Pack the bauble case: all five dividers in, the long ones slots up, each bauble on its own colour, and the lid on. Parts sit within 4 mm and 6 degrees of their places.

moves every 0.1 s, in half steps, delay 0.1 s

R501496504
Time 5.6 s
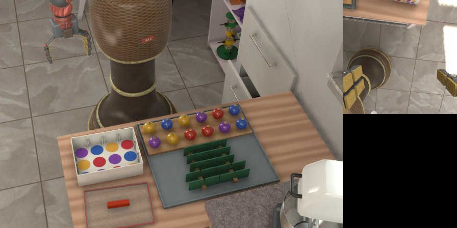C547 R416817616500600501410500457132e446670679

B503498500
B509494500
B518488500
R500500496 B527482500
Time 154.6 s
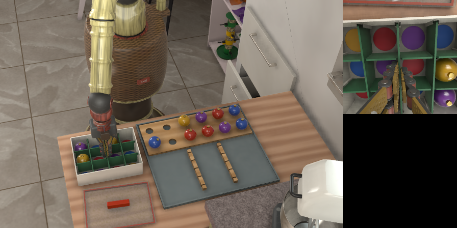C547 R452878549501600501403501475006e458724611

hold
hold
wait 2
R501484502
R503470503
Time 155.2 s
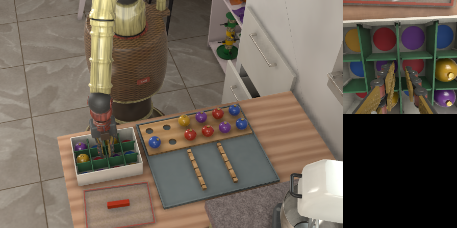C547 R452878549501600501403501475020e458723611

R510444505499500503500
R520426507500502506500
R548424514505502513500
R576440520509502518500
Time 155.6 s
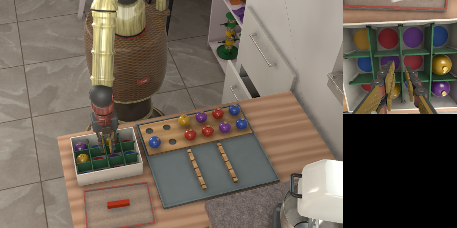C547 R455866550497600501403498476020e463715618

R597466525511502524500
R604486525511500528500
R606496526511500528500
R606498526510500526500
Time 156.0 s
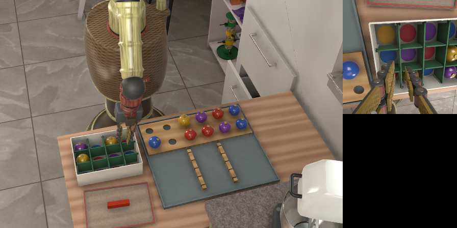C547 R475860554479598508405482476020e481715619

R605500528512500525500
R602502527511500524500
R593514525510498522500
R574526521509498518500
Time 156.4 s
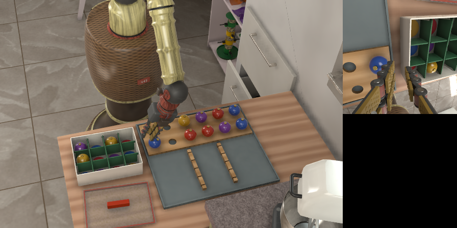C547 R494860559463592515409468474020e495721618

R544532513506500511500
R517526506
R501514502
hold
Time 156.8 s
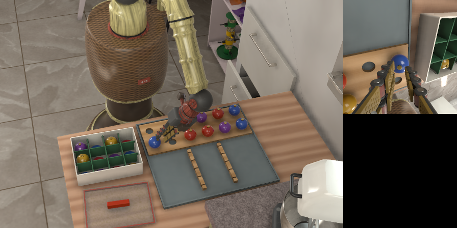C547 R505867562455587518413460472020e505729615

hold
hold
hold
hold
R496498500
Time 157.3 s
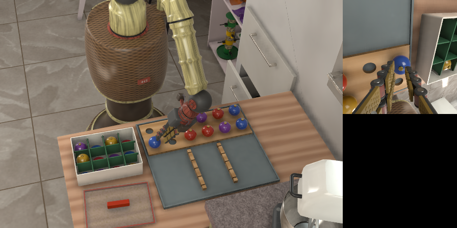C547 R505867562455588518412461472020e505730615

hold
hold
hold
R494502502
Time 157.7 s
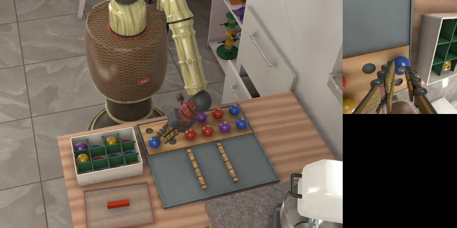C547 R505867561455588518412461472020e505730614

R491508504
R487516505
R486518503499498498500
R488516502
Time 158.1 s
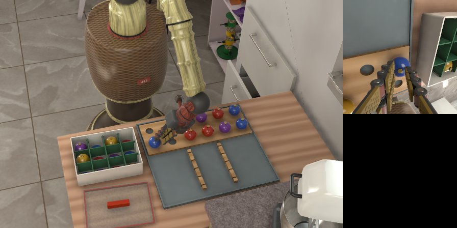C547 R504870562455588518412461472020e505731614

R491510504
hold
R496500501
R498498501500500500488
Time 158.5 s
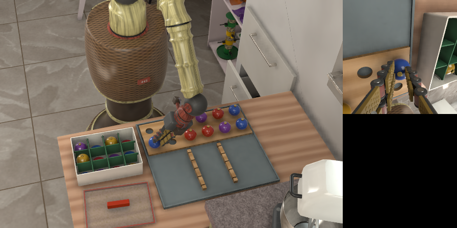C547 R502872562456588518412462471020e504732613

hold
hold
hold
hold
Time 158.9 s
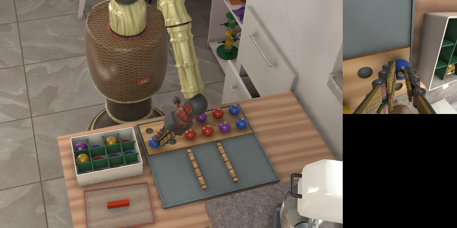C547 R503872562456588518412462471010e504732613

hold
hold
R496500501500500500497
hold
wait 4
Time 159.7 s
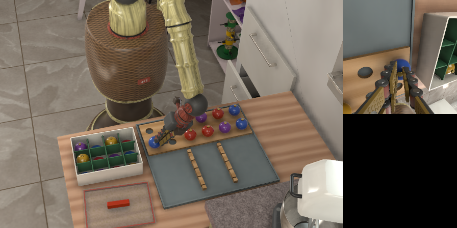C547 R503872562456588518412462471010e504732613

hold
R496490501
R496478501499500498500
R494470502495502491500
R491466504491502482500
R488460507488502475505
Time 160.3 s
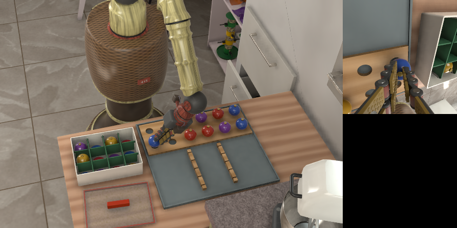C547 R502869562459590516411464473010e501726616

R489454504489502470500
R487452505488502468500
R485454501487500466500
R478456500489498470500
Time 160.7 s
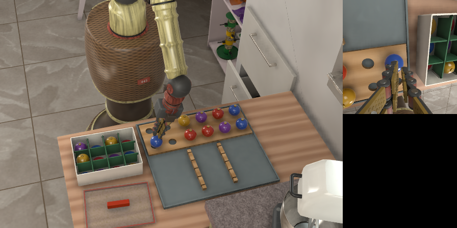C547 R500861563477597509405480476004e492715623

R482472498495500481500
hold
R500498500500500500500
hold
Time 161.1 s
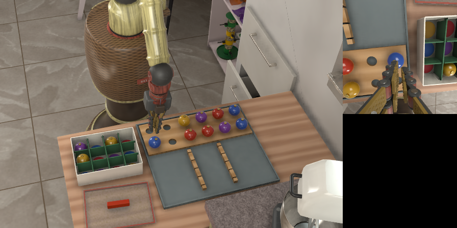C547 R497856563492600504403493476005e485708628

hold
R501504502503500501514
R506516500506500504500
R512534498512500510500
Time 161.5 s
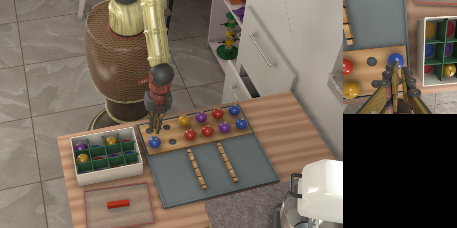C547 R497856563491600504403492476005e485709628

R516542496516500513500
R516538496515500511500
R510522498509500507500
R503508503
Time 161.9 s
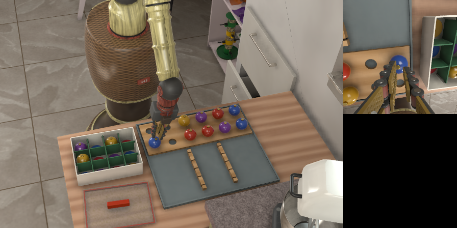C547 R500864561483598514404487475016e491718619

R500498504500498500500
hold
hold
hold
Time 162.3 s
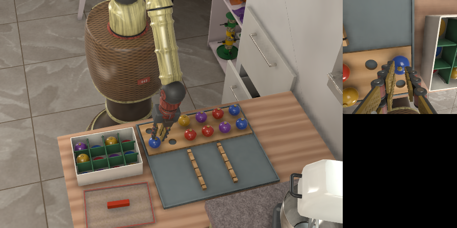C547 R501865562482597516404486474019e492720618

hold
R497504503
R497510503501500502500
R495518504
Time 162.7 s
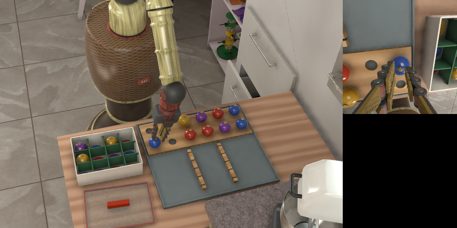C547 R501866562482597516404486474019e492721617

R495522504501500502500
R495520504
R497514503
R497504503
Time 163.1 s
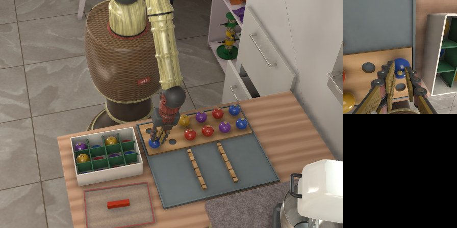C547 R500871562480597517405485474019e493723615

hold
hold
R499498503500500500490
R501498502500500500489
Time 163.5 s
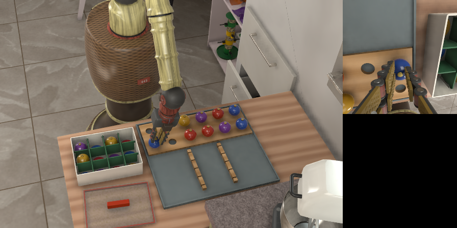C547 R500871562480597516405485474019e493723615

hold
hold
hold
hold
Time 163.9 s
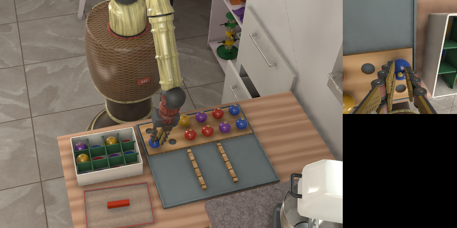C547 R500871562480597516405485474015e493723615

hold
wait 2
R498498501500500500497
hold
hold
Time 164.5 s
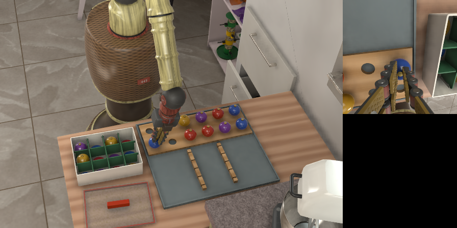C547 R500871562480597517405485474010e493724615

R499498503
hold
hold
R497494503499502498500
R497488503496502495500
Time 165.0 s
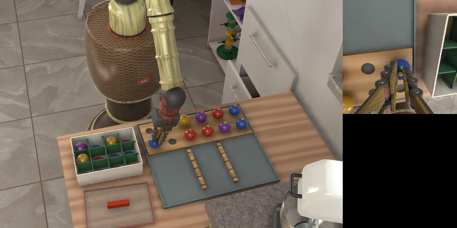C547 R500871562480597517405485474009e493723615

R495486504489500489500
R491486505485500484500
R490484508483500479500
R492484507483500479500
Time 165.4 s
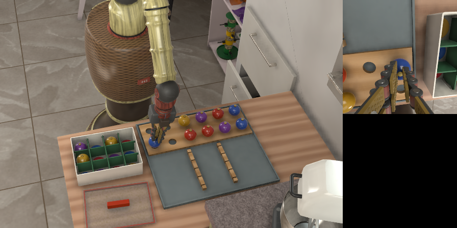C547 R499869563491599508403493476009e488717620

R493488505487500483500
R494492502491500488500
hold
hold
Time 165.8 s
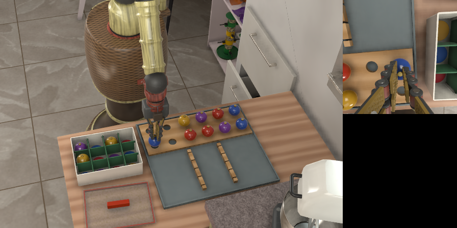C547 R498868564500600500403500476009e484713623

hold
hold
R499496503
R500496504
R501496504
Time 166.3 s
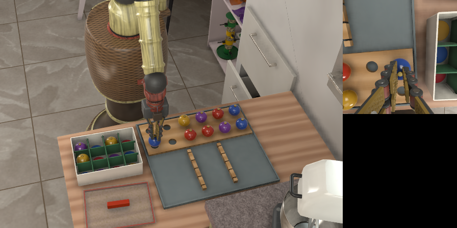C547 R498868564500600501403500476009e484713623

hold
hold
hold
R499488503
R499474503
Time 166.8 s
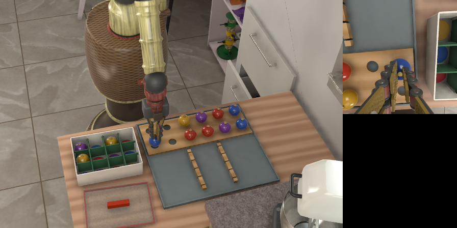C547 R498868564500600501403500476009e484713624

R496452500
R489434498
R467428487
R447434478
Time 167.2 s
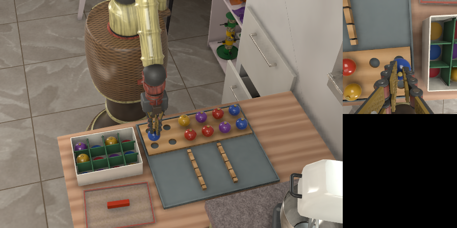C547 R497857564500600500403500476009e482708628

R425458466
R417484461
R423508465
R438518472
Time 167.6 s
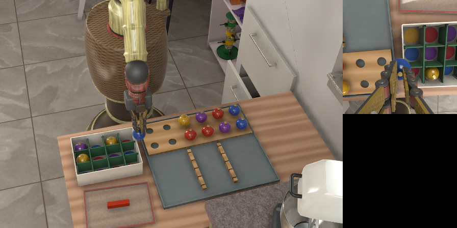C547 R481851556501600501403501476009e474706629

R462522485
R483518494
R496510501
hold
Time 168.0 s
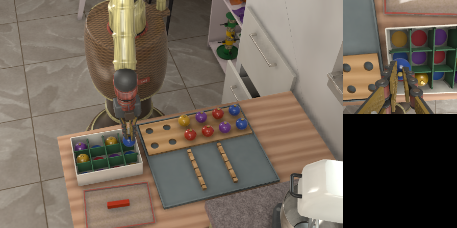C547 R474856553501600501403501476009e470709625

hold
hold
R501508504
R501520502
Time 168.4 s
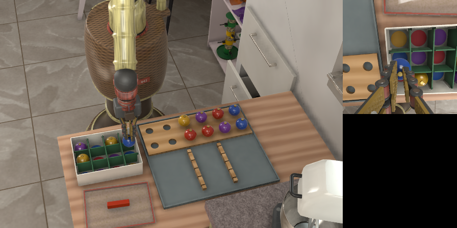C547 R474856553500600501403500476009e470710624

R501538502
R501550502
R501556504
R501550502
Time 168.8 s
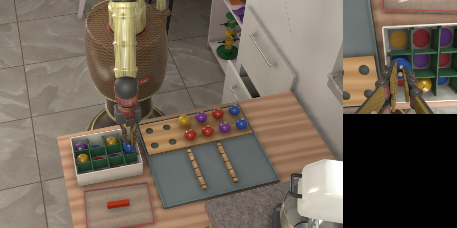C547 R474867553500600501403500476009e470716619

R501534502
R501520504498500501509
R501506504
hold
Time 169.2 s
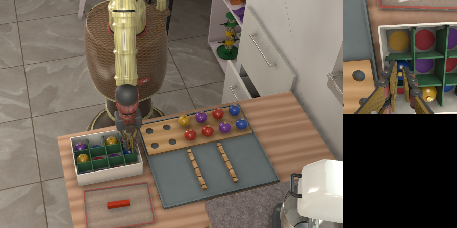C547 R474873553500600501403500476009e471719616

hold
hold
hold
hold
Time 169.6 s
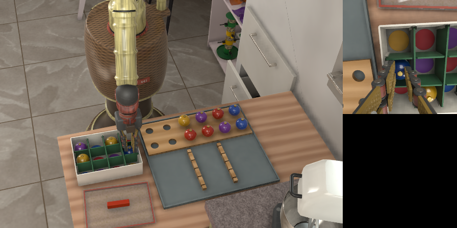C547 R474872553500600500403500476019e471719616

hold
R499484503
R503470503
R518448508
R541438519
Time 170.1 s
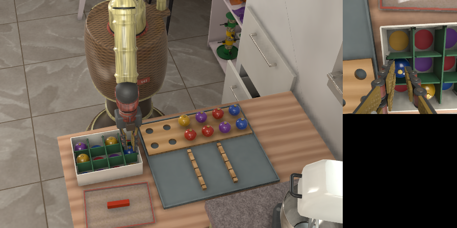C547 R475867554500600500403500476019e471715619

R570448527
R593472537
R605490539
R605496539
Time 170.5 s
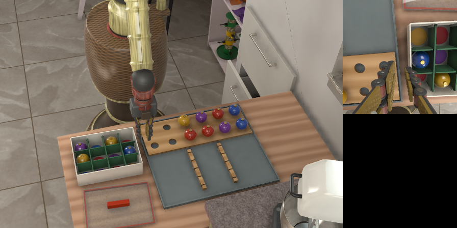C547 R493860560499600500403499476019e480710626

R604498542
R604496542
R605496539
R602498538
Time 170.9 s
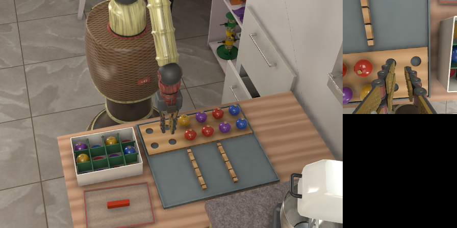C547 R512860567499600500403499476019e489709629

R595506535
R582514531
R553520521
R525520510
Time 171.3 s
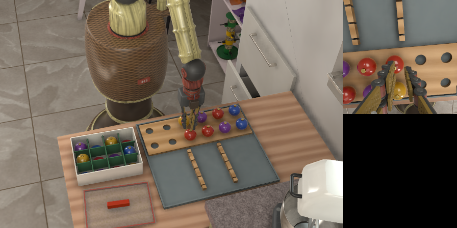C547 R532862574499600500403499476019e500711632

R506512504
hold
hold
hold
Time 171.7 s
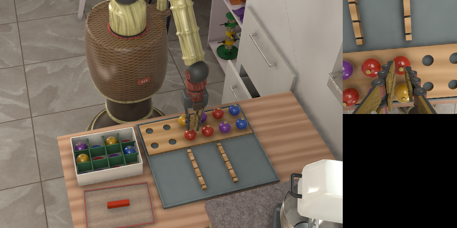C547 R534865575499600500403499476019e502713632

hold
R497498499
R495498498
hold
hold
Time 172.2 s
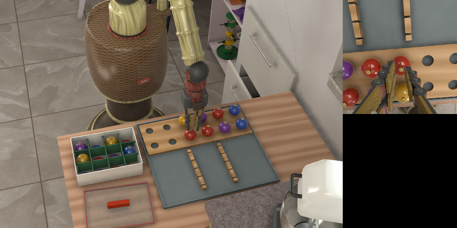C547 R533865574500600500403500476019e502713631

hold
R499502503
R498510501
R496518501
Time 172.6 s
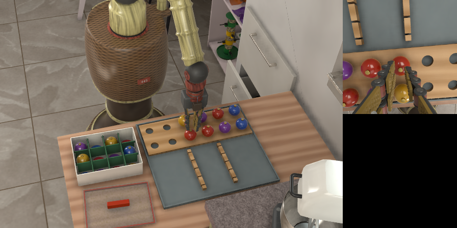C547 R533866575500600500403500476019e502713631

R496520501
R496518501
R498512501
R498504501
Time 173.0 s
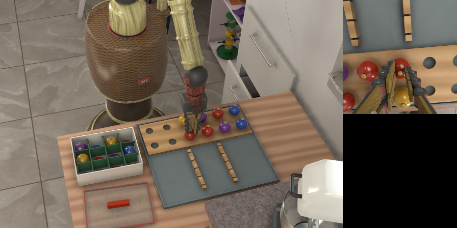C547 R533871575499600500403500476019e504716629

hold
R498498501499498498490
hold
R498498501500500500500
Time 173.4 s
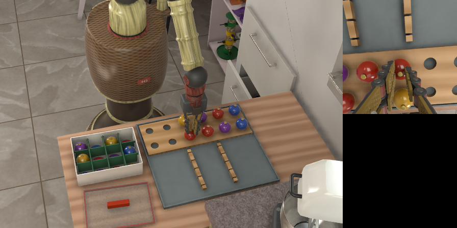C547 R533871575500600500403500475018e504716629

hold
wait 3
R497498503500500500497
hold
hold
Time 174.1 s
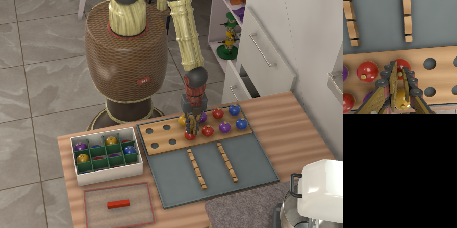C547 R533871574499600500403499475010e504716629

hold
hold
hold
R496486501
R496468501
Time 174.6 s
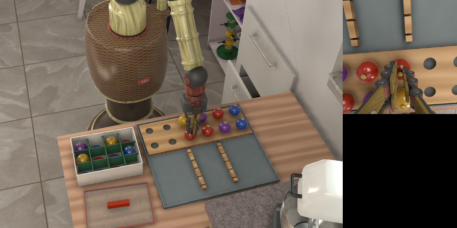C547 R533871574499600500403499475010e504716629

R495438498
R486416497
R459412488
R430428480
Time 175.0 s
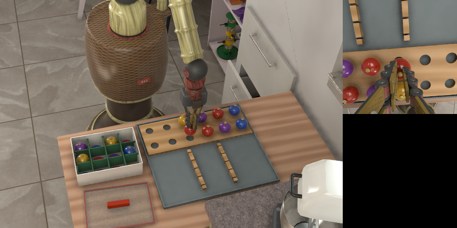C547 R531858574500600500403500475010e498707636

R407456469
R396480463
R390494463
R390498465
